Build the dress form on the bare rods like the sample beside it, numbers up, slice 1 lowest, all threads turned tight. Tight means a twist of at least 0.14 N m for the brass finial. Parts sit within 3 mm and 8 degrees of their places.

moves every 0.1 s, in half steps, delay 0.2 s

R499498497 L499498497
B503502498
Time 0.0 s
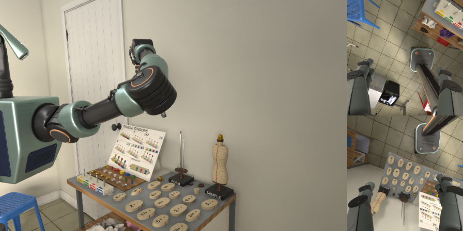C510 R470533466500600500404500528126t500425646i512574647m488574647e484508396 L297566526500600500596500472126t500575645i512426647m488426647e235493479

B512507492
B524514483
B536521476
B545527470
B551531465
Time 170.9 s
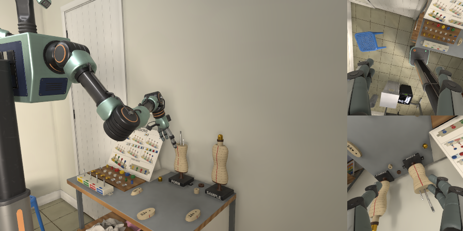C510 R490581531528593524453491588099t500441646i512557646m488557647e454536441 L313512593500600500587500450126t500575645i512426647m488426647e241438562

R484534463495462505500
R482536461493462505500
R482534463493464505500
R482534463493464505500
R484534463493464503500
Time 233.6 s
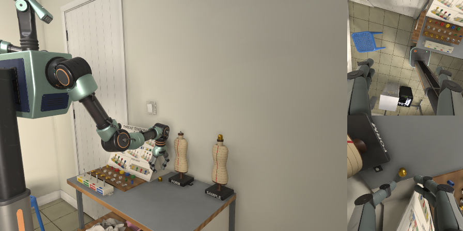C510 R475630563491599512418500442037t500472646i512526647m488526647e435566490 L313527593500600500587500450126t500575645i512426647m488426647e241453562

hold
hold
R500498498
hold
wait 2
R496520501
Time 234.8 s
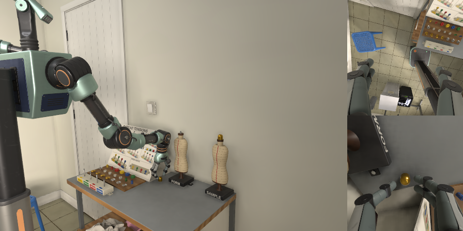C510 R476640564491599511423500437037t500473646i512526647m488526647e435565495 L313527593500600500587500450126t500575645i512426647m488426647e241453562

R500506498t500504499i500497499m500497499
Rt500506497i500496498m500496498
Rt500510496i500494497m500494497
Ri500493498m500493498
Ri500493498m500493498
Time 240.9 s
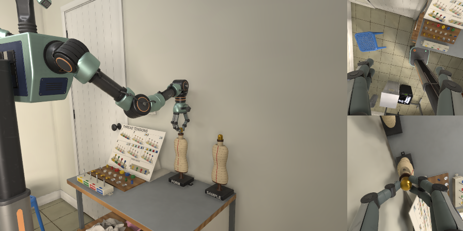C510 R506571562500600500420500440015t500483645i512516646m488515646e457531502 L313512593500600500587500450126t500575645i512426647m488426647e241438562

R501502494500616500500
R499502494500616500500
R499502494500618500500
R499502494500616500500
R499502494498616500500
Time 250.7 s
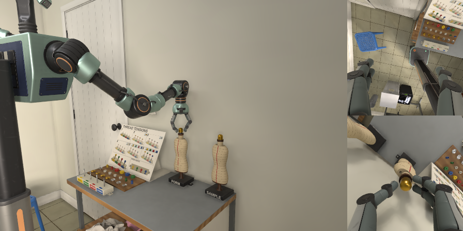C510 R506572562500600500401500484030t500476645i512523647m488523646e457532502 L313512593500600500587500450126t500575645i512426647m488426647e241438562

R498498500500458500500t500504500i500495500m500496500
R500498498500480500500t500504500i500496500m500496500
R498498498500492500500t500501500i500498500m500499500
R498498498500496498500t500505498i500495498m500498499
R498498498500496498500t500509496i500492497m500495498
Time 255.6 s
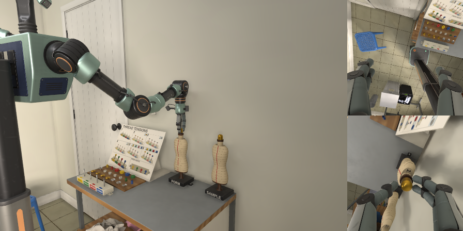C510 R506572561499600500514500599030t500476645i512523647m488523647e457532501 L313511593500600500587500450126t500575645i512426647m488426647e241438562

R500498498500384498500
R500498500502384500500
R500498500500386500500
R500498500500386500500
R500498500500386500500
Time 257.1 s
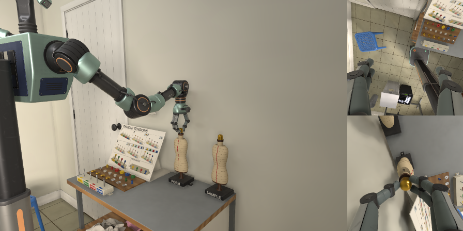C510 R506572562500600500419500442019t500481645i512517646m488517646e457532502 L313511593500600500587500450126t500575645i512426647m488426647e241438562

R499498496500544500500m500493498
R499496496500586500500t500509497
R499496496500610500500
R499498494500614500500m500495499
R499498494500616500500
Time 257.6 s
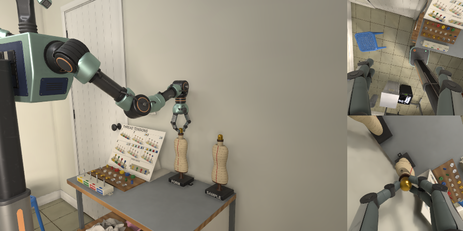C510 R506572562500600500403500478016t500483645i512515646m488515646e457532502 L313511593500600500587500450126t500575645i512426647m488426647e241438562

R497498493500616500500
R497498495500614500500
R497498495500616500500
R497498495500616500500
R497498495500614500500
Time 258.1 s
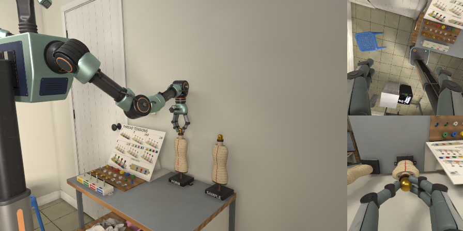C510 R506572561500600500432500573015t500483645i512515646m488515646e457532502 L313511593500600500587500450126t500575645i512426647m488426647e241438562

R495498495500614500500
R495498495500618500500
R496498497500614500500m500493497
R496496497500616502500
R496496497500614500500
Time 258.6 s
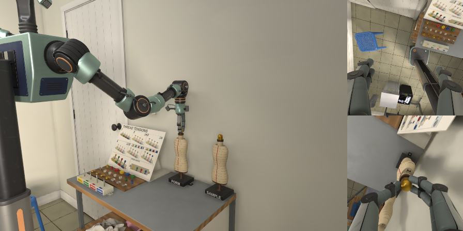C510 R506572561500600500529500596015t500484645i512515646m488516646e456532501 L313512593500600500587500450126t500575645i512426647m488426647e241438562

R496498497500614500500
R496498497500614500500
R496496497500606500500
R496496497500570500500
hold
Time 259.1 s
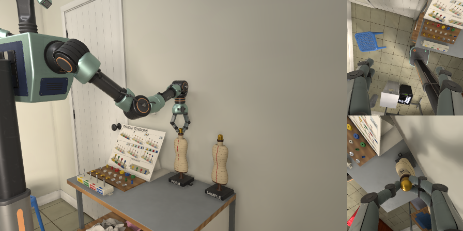C510 R505572561500600500597500524015t500484645i512516646m488516646e456532501 L313511593500600500587500450126t500575645i512426647m488426647e241438562

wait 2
Rt500504499i500496499m500496499
R497496495500496500500t500499500i500499500m500499500
R497496495500494500500t500498500i500501500m500501500
R499498496500492500500t500497500i500503500m500503500
R498498498500484500500t500496500i500504500m500504500
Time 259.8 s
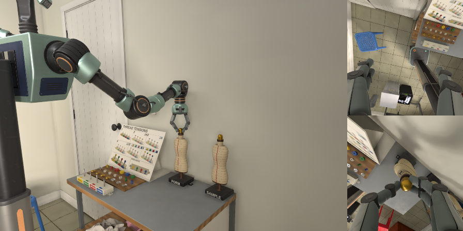C510 R505572561500600500600500504016t500483645i512516646m488516646e456532501 L313511593500600500587500450126t500575645i512426647m488426647e241438562

R498498498500470500500
R498498498502436500500
R501498496502404500500t500499500
R503498496500388500500t500499500i500501500m500501500
R503498496500388500500t500499500
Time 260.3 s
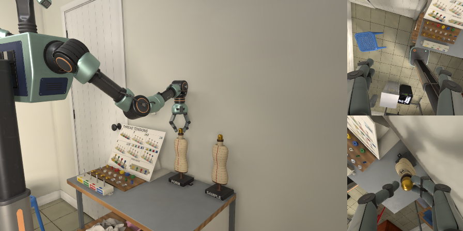C510 R505572561500600500596501529025t500479645i512521647m488521646e456532501 L313511593500600500587500450126t500575645i512426647m488426647e241438562

R500498498500386500500t500498500i500501500m500501500
R501498496500384500500i500501500m500501500
R500498498502384500500i500501500m500501500
R502498498502382500500
R502498498500384500500
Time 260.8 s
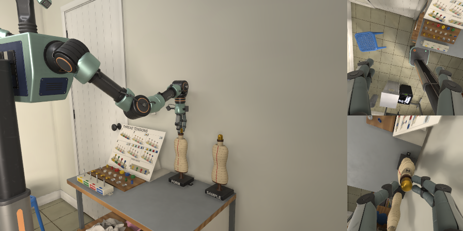C510 R506572561500600500525501597028t500477645i512522647m488522646e456532501 L313511593500600500587500450126t500575645i512426647m488426647e241438562

R500498498500384498500
R500498500500384500500
R500498500500384500500
R500498500500384500500t500499501
R498498500500386500500
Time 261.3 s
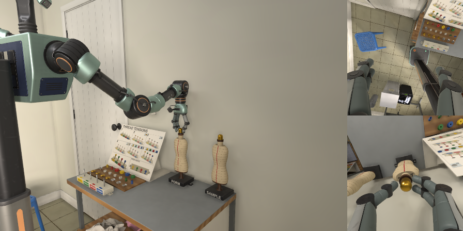C510 R506572561500600500429500570029t500477645i512523647m488522647e457532502 L313511593500600500587500450126t500575645i512426647m488426647e241438562

R498498500502384500500
R498498500502390500500t500504500i500496500m500496500
R498498498500410498500t500506500i500495500m500495500
R498498498500432498500t500506500i500495500m500495500
R498498498500460500500t500506500i500495500m500495500
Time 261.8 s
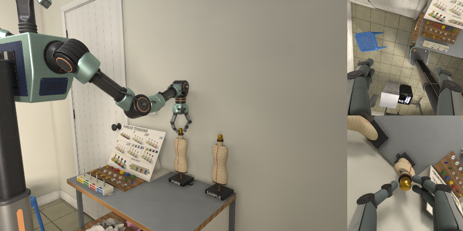C510 R506572562499600500403499474029t500476646i512522647m488522647e457532502 L313511593500600500587500450126t500575645i512426647m488426647e241438562

R500498498500480500500t500503499i500498500m500499500
R498498498500492500500t500506497i500496498m500497498
R498498498500496500500t500509496i500493497m500494498
R498498498500496500500t500510496i500493497m500494498
R498496498500502500500i500493498m500494498
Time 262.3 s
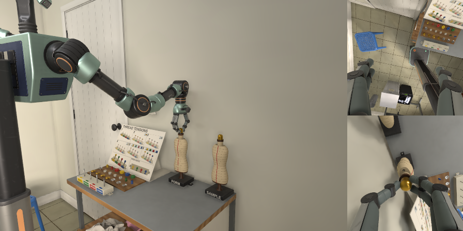C510 R506572562500600500418500442017t500482645i512517647m488516646e457532502 L313511593500600500587500450126t500575645i512426647m488426647e241438562

R498496498500544500500
R499496496500588500500t500506498i500496499m500497499
R499496496500610500500
R499498496500612500500t500507498i500495499m500496499
R499498496500614500500t500508497i500495498
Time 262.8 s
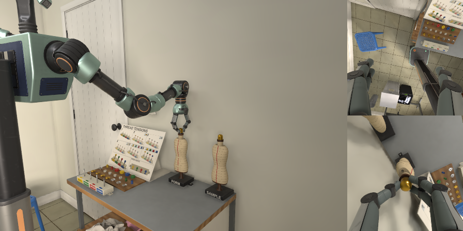C510 R506572562500600500405500469015t500483645i512516646m488515646e457532502 L313511593500600500587500450126t500575645i512426647m488426647e241438562

R497496495500616500500t500509497i500494498m500494499
R497498495500616500500i500493498m500494498
R497498495500616500500t500510497m500493498
R497498495500614500500t500510496
R497498495500616500500
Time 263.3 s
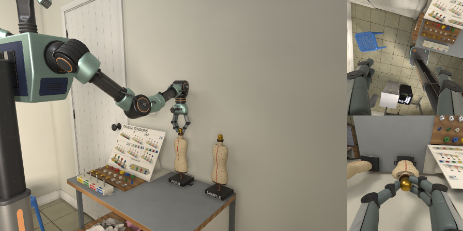C510 R506572561500600500425500566015t500483645i512515646m488515646e457532502 L313511593500600500587500450126t500575645i512426647m488426647e241438562

R497498495500616500500
R494498497500614500500
R494498497500614500500
R496498497500614500500
R496498497500614500500
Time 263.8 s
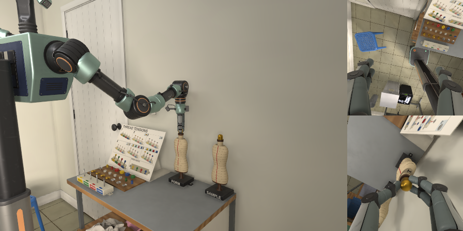C510 R506572561500600500519500598015t500484645i512516646m488515646e457532501 L313511593500600500587500450126t500575645i512426647m488426647e241438562

R496496497500616500500
R496498499500618502500i500492497
R496498499500608502500
R496496497500568500500
R496496497500526500500
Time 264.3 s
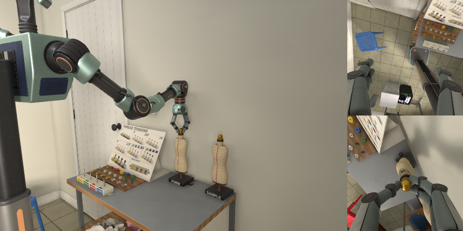C510 R505572561500600500594500533015t500484645i512516646m488515646e456532501 L313512593500600500587500450126t500575645i512426647m488426647e241438562

hold
hold
R497496495500496500500t500507498i500494498m500494498
Rt500502499i500498499m500498499
R497498495500494500500t500499500i500501500m500501500
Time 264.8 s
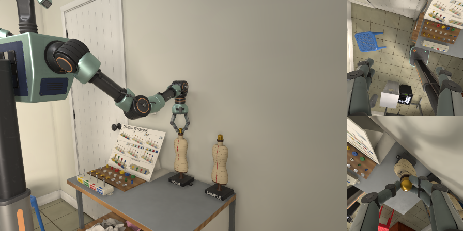C510 R505572561500600500600500503015t500484645i512516646m488515646e456532502 L313511593500600500587500450126t500575645i512426647m488426647e241438562

R499498496500492500500t500498500i500502500m500502500
R499498496500484500500t500497500i500503500m500503500
R499498496500470500500t500495500i500503500m500504500
R501498496500438500500t500495500i500505500m500506500
R501498496502406500500t500496500m500504500
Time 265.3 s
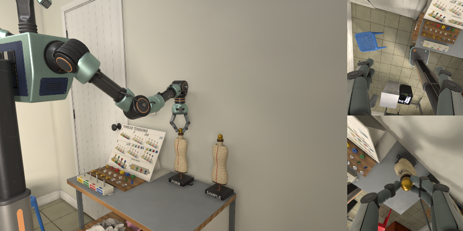C510 R505572561500600500599500510020t500482645i512519647m488518646e456532502 L313511593500600500587500450126t500575645i512426647m488426647e241438562

R502498498502390500500i500502500
R501498496500384500500
R500498498500386500500t500499500
R500498498500386500500
R500498498502386500500
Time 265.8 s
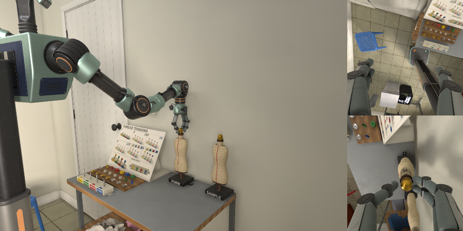C510 R506572561499600500561501579030t500477645i512523647m488523647e456532501 L313511593500600500587500450126t500575645i512426647m488426647e241438562

R500498498502384500500
R502498498500384500500
R502498498500382498500
R500498500500384500500
R500498498500388500500
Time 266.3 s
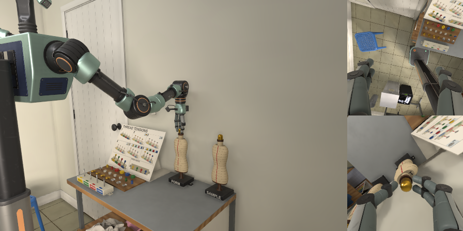C510 R506572561499600500464500593030t500476645i512523647m488523647e457532501 L313511593500600500587500450126t500575645i512426647m488426647e241438562

R500498500500384500500
R500498500500386500500
R498498500502384500500
R498498500502390500500t500504500i500495500m500496500
R498498498500410498500m500495500
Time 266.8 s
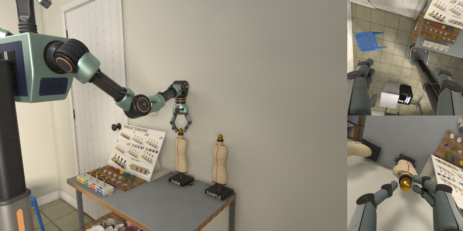C510 R506572562499600499401500514030t500476645i512523647m488523647e457531502 L313511593500600500587500450126t500575645i512426647m488426647e241438562

R498498500500434498500t500504500i500495500m500495500
R498498498500460500500t500504500i500495500m500495500
R498498498500480500500t500504500i500496500m500496500
R498498498500492500500t500502499i500498499m500499499
R498498498500494500500t500505498i500496498m500497499
